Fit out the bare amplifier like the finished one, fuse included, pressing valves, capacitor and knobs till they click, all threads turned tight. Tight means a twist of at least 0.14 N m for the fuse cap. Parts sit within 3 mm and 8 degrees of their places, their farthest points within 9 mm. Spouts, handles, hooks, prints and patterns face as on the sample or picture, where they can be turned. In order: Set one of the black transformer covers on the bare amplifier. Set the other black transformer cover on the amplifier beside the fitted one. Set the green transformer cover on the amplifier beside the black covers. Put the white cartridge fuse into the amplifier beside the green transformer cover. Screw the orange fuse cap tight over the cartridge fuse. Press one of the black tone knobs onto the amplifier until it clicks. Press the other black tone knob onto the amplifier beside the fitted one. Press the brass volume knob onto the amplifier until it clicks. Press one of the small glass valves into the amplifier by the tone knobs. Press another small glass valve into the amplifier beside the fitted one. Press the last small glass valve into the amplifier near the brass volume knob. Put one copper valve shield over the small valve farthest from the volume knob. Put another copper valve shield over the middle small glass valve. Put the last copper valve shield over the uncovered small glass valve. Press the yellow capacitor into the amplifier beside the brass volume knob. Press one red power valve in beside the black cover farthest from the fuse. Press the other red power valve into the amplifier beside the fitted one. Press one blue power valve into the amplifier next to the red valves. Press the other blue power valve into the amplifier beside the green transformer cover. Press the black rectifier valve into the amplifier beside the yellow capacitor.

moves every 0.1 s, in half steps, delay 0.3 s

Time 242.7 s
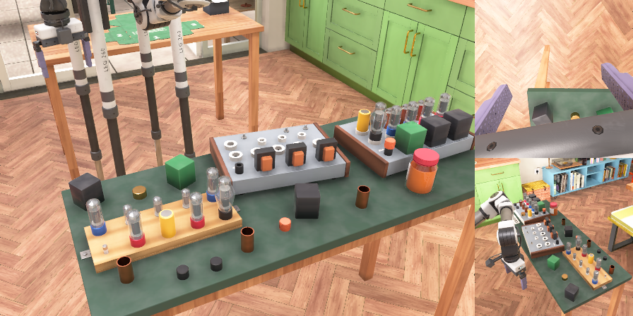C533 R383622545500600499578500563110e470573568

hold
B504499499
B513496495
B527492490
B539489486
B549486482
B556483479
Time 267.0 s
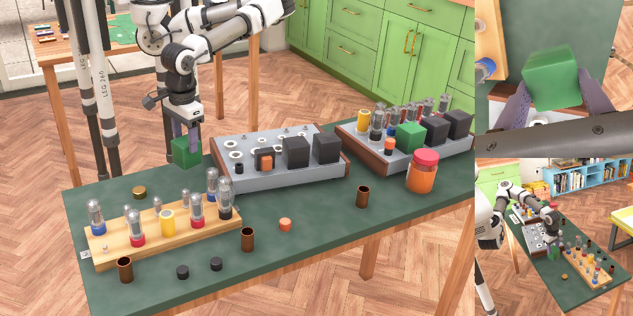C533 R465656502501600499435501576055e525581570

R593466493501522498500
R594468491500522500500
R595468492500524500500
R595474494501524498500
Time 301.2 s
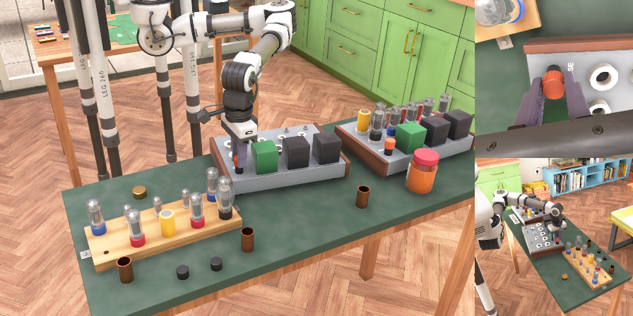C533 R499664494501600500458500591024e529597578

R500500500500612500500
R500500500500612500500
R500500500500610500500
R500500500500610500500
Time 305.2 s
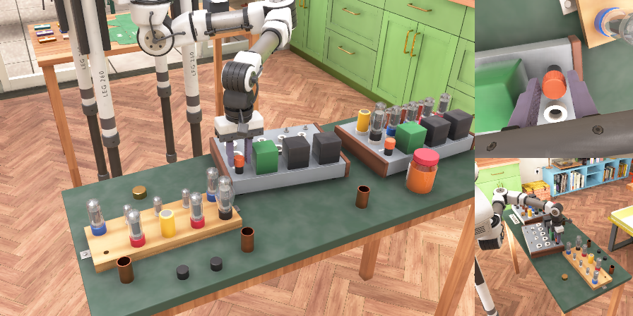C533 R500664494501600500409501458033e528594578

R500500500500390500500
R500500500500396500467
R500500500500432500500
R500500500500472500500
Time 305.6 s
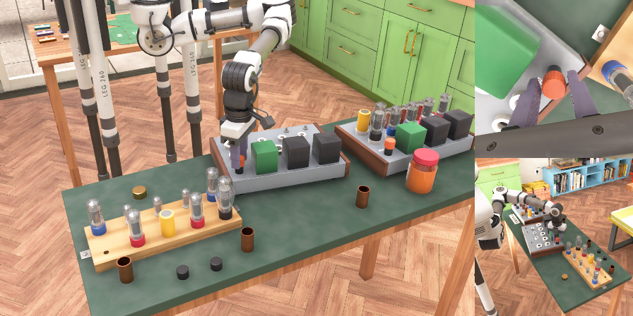C533 R500664494501600500468500405033e528592578

hold
R500500500500498500500
hold
hold
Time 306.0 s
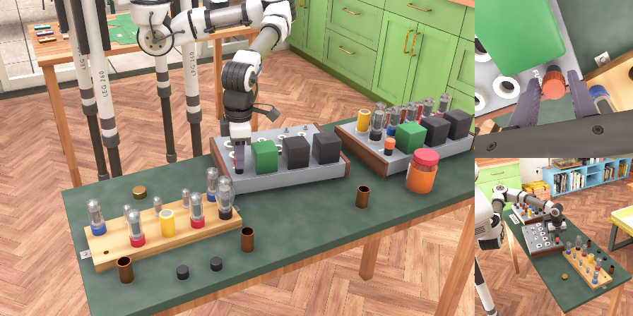C533 R500664494501600499509499400026e527589578

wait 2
R500500500500546500500
R500500500500592500500
R500500500500608500500
R500500500500608500500
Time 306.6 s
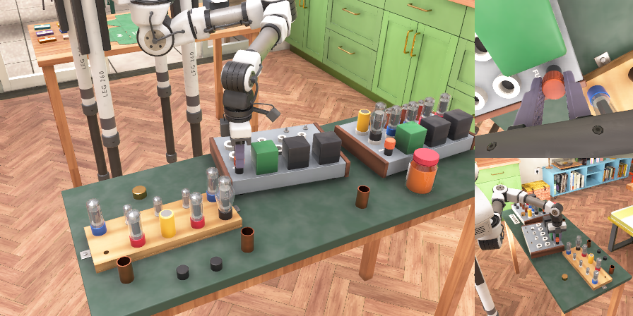C533 R500664494501600499510499401024e527589578

R500500500500610500500
R500500500500610500500
R500500500500610500500
R500500500500610500500
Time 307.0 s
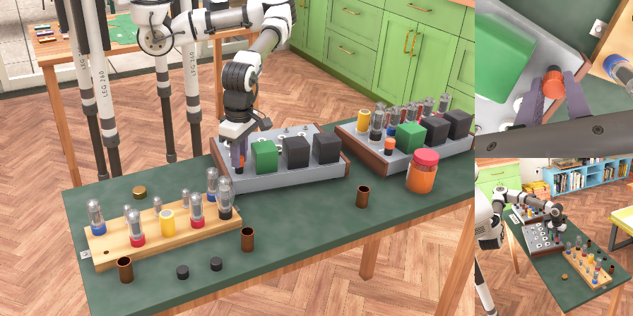C533 R500664494501600499441500419024e528592578

R500500500500610500500
R500500500500610500500
R500500500500608500500
R500500500500608500500
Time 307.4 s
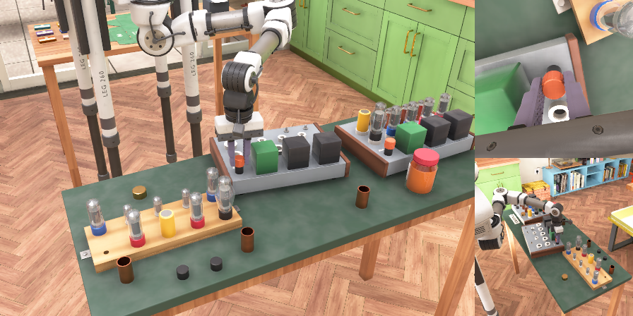C533 R499664494501600500401501488024e528594578

R500500500498610499500
R500500500498610499500
R500500500500610500500
R500500500500610500500
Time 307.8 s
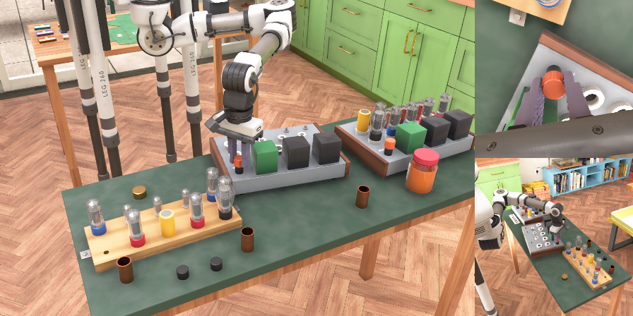C533 R499664494501600500423500564024e529596578

R500500500498610499500
R500500500500610500500
R500500500500610500500
R500500500500610500500
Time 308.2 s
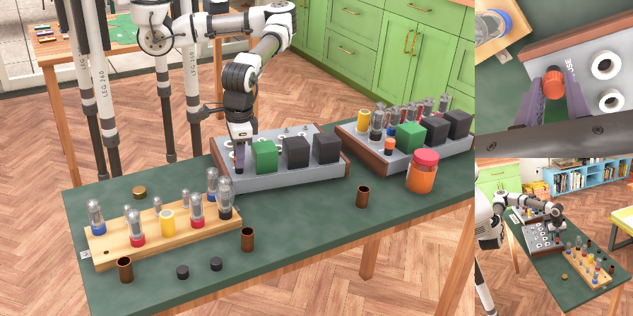C533 R499664494501600500494500600024e529598578

R500500500500610500500
R500500500500602500500
R500500500500566500500
hold
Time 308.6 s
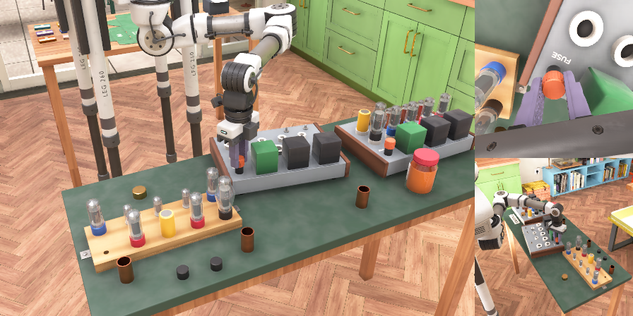C533 R499664494501600500561499580024e529599578

hold
hold
R500500500500504500510
R500500500500504500508
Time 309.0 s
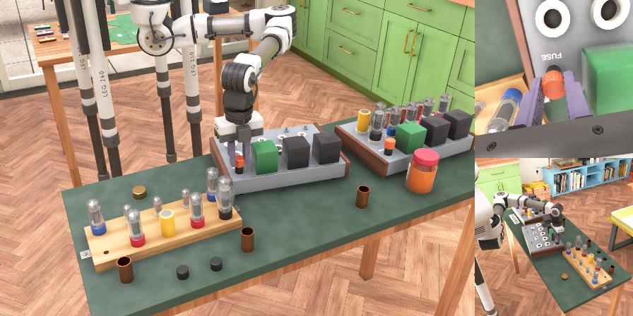C533 R499664494501600500594499534024e529600579

hold
hold
hold
hold
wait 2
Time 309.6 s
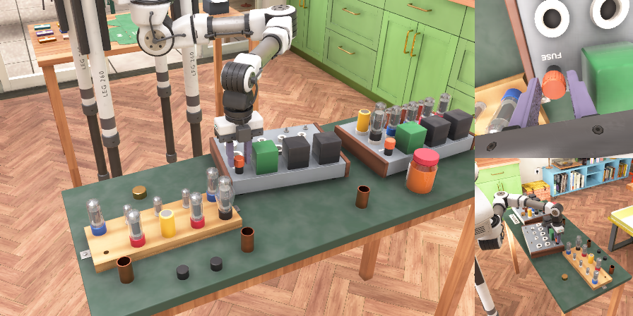C533 R499664494501600500594499533032e529600579

R501472496500494500500e500494500
R499442491500490500512
R495424474500486500500
R490420453500484500500
R487436428500482500500
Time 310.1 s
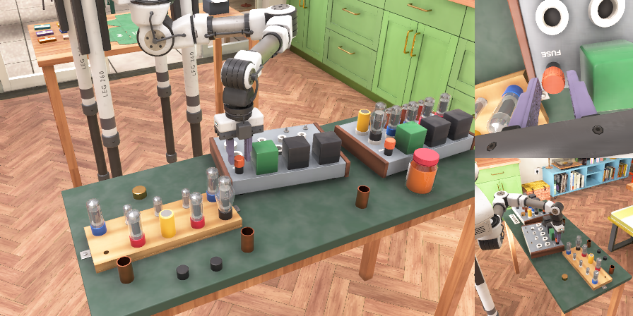C533 R500662494501600500594499534032e529600578

R483460412500482500500
R481482400500482500500
R481496396500482500500
R481502396500480500500
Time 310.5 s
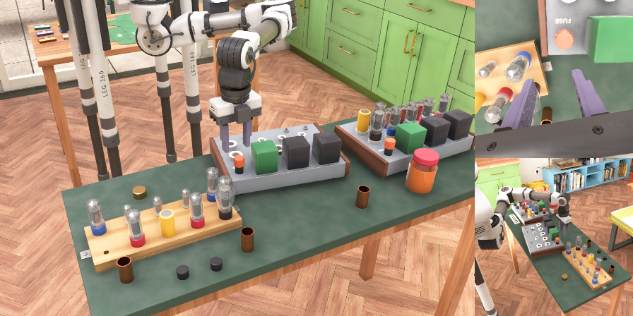C533 R497645482501600500589499546044e527592569

R481504396498480499500
R481504396498482499500
R481508396500482500500
R481522400500482500500
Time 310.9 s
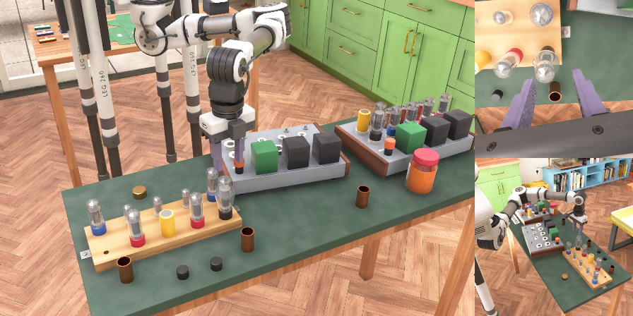C533 R493644459501600501581499558044e521590547

R483540407498482499500
R487564424498482499500
R491586441498482499500
R496600462499482497500
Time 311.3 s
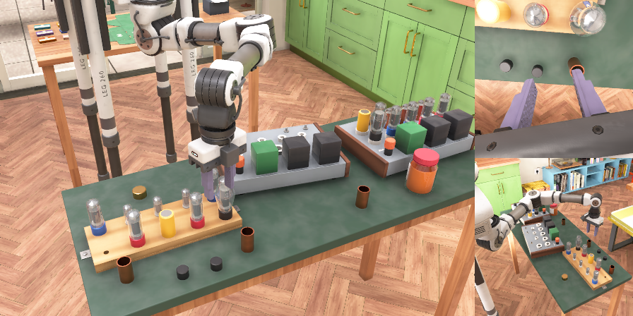C533 R489647438500600501573499569044e510592527

R498602478498482499500
R500586489498486499500
R500562496498490499500
R500534500
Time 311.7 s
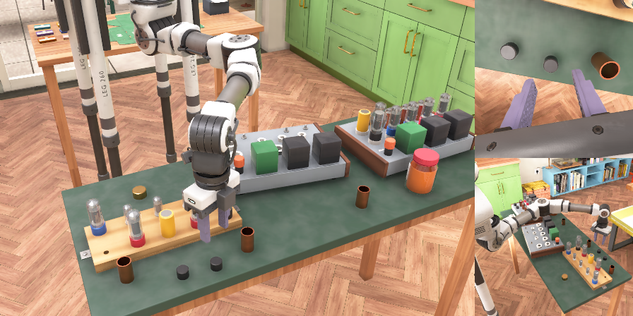C533 R487662427501600501564499577044e501601515

R500512500500498500500
hold
hold
R501514496
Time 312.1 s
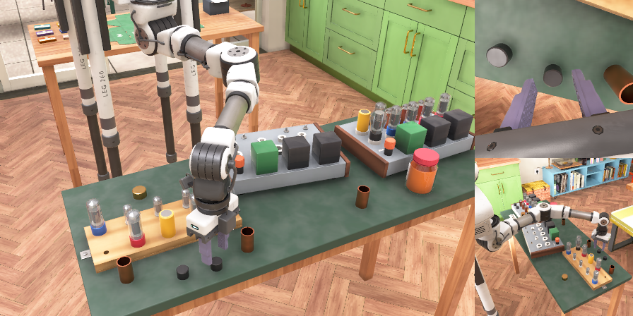C533 R487676426501600500558499582044e500608514

R503526493
R502532494
R503528499500500500460
R500516500500500500460
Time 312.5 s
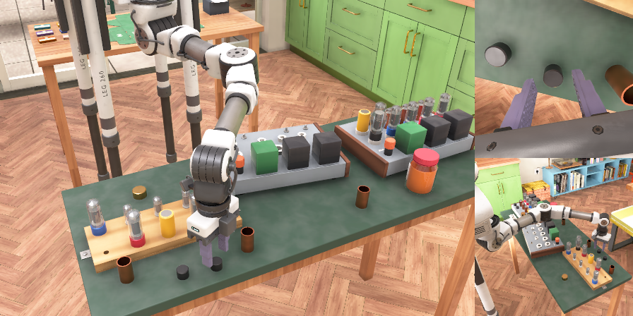C533 R487678425501600501558499582044e499609514

R500506500500500500460
hold
R500500500500500500463
hold
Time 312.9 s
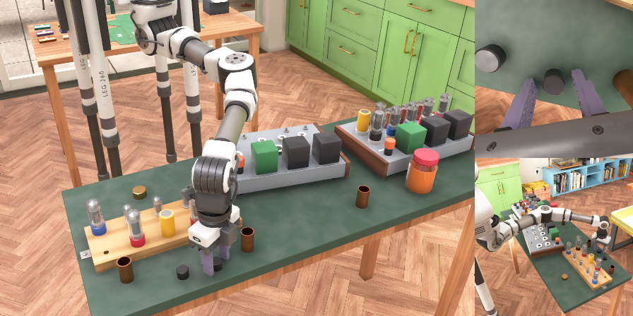C533 R488683425501600501558499582044e498612513

hold
R500500500
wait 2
R500474500500496500500
R501446503500494500500
R504418506500490500500
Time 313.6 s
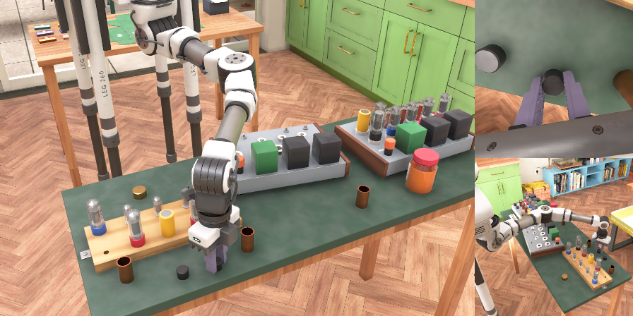C533 R488683424501600501558499582024e498612513

R506404513500486500500
R512398524500484500500
R518404537500484500500
R528418554500484500500
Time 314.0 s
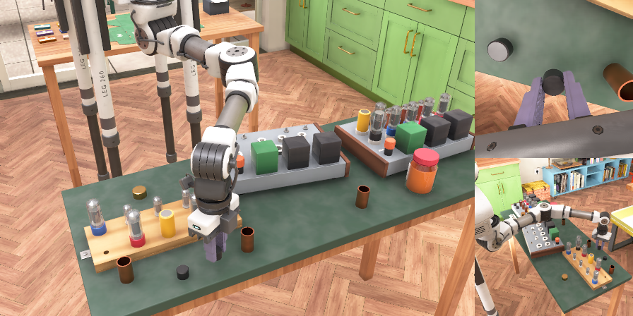C533 R488673425501600501554499584024e499606514

R537438570500486500500
R544464586502486501500
R547486594502484501500
R546496595502484501500
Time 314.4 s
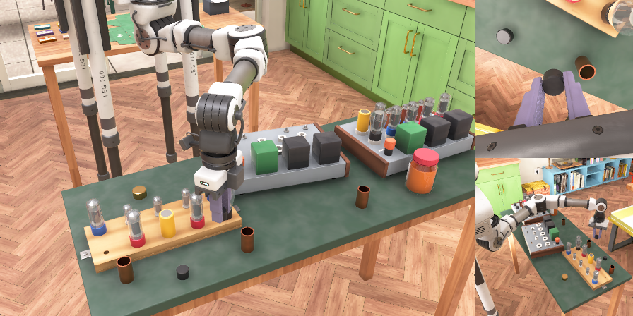C533 R491654431501600500545500589024e506595522

R548500596500484500500
R548500596500484500500
R548500596501484503500
R548498596501486503500
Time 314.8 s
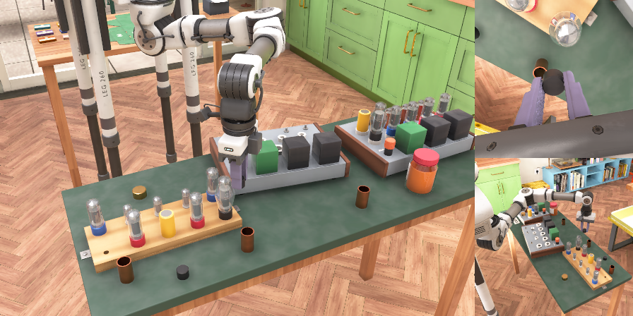C533 R501647452501600500533500594024e518591540

R548498596502486501500
R546498595500484500500
R546498595500484500500
R548498596502484501500
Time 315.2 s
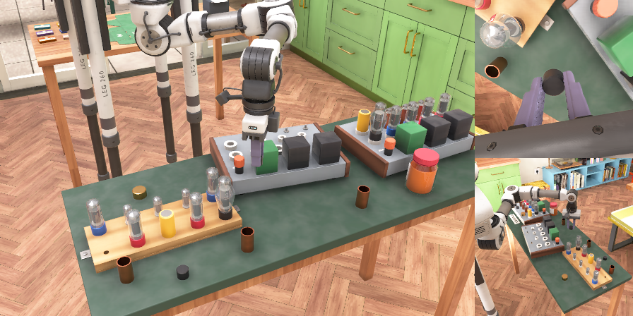C533 R510647470501600500523500597024e526589562

R549498594502484501500
R547498594500486500500
R546498595500486500500
R548498596502484501500
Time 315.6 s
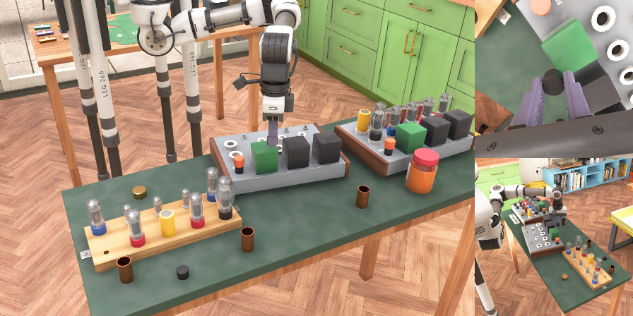C533 R522647494501600500510500600024e527589584

R548498596502484501500
R546500595501484498500
R546500595501484498500
R549504594502484501500
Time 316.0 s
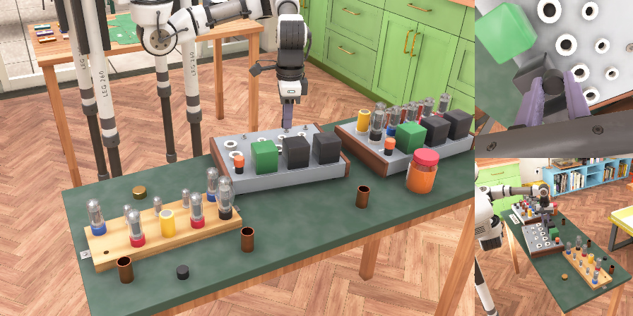C533 R532646515501600500498500600024e524589605

R548516592502484501500
R541540582500486500500
R532560566500486500500
R521562540500488500500
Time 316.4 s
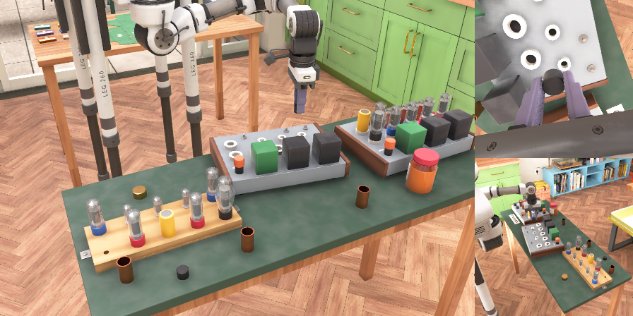C533 R542646536501600500487500599024e518590622

R509554516501490498500
R502532505
hold
hold
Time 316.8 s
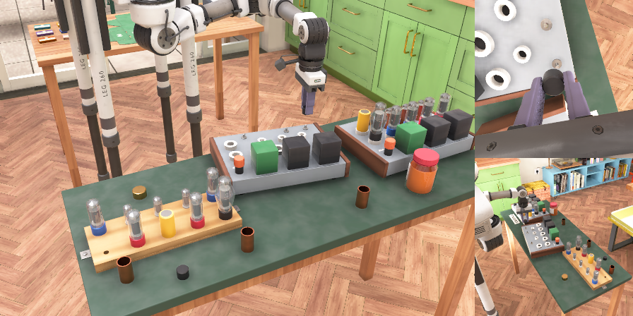C533 R549657550500600500477500597024e513596632

hold
R498514499
R498528499
R498530499
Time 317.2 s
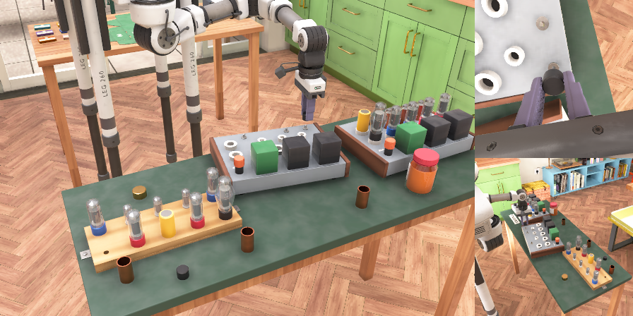C533 R549661551501600501474500597024e513597633

R498526499
R500524500
R500524500
R500522500
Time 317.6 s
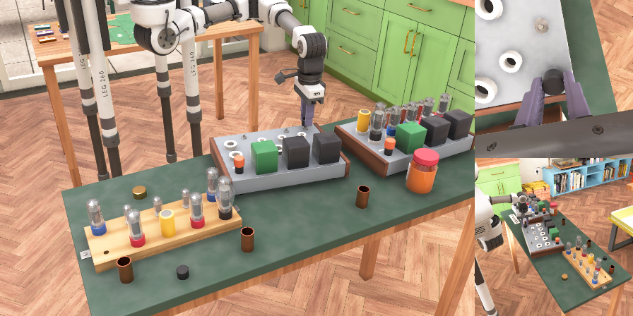C533 R549666551501600501474500597024e513599633

R500530500
R500532500
R500532500501500503500
hold
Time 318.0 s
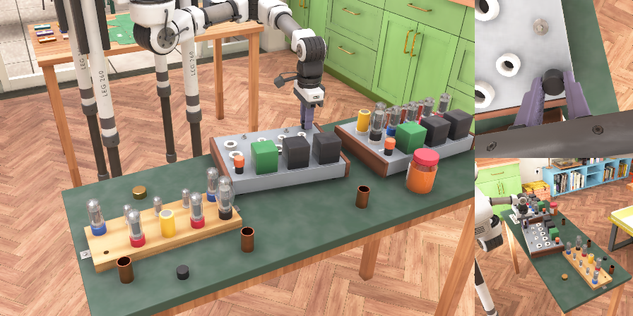C533 R549668551502600500474500597024e513601633

hold
R498514499e498514506
R498500499
R498496499
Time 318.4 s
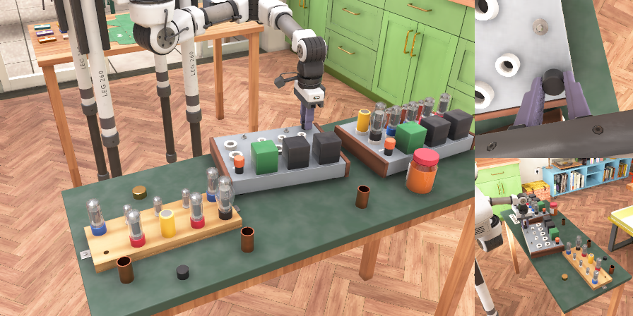C533 R549668551501600501474500597024e513601632

hold
hold
R498496499500500500511
hold
hold
